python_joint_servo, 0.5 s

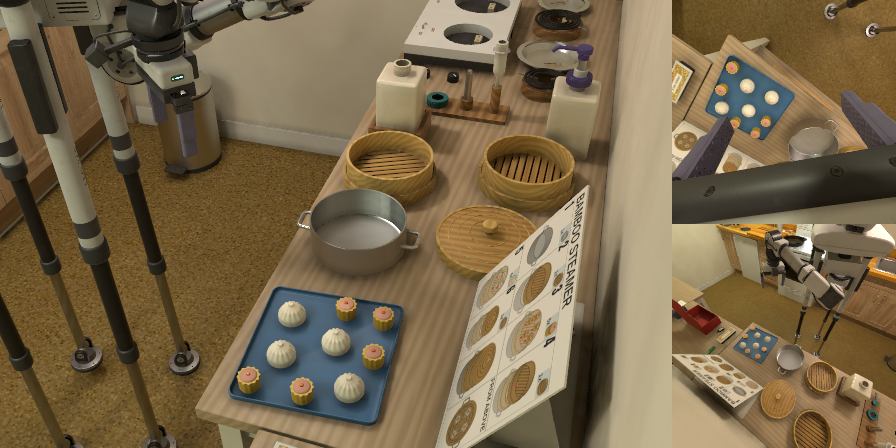R joints 9 113 63 106 60 105 26, 385 -386 403, -1 -4 -100, -49 87 -3, 110. Torso joints 668. Base. Camera 613 -1304 972, 0 77 -64, 100 -3 -3
arm.servo_j([0.155, 1.971, 1.103, 1.844, 1.050, 1.830, 0.450])
arm.gripper.move(0.110)
torso.move(0.668)
base.move(0.000, 0.000, 0.000)

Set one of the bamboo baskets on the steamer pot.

arm.servo_j([0.160, 1.973, 1.105, 1.841, 1.050, 1.829, 0.448])
base.move(0.073, 0.062, 0.000)
